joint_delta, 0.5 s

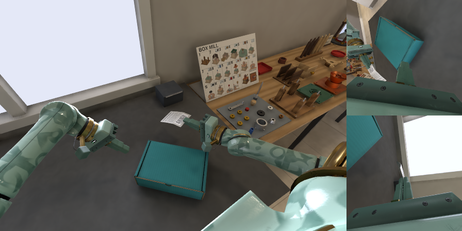R joints -14 48 -10 106 31 7 -85, 467 -325 135, 93 35 -15, 13 8 99, 0. L joints 62 4 -62 61 117 -97 -135, 469 -72 145, -32 -55 -77, 38 67 -64, 0. Torso joints 372. Base. Head -32 46. Camera 122 -43 630, 58 -37 -72, -54 -84 0

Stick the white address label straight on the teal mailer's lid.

R345662443604452677449500 L500500500500500500500501
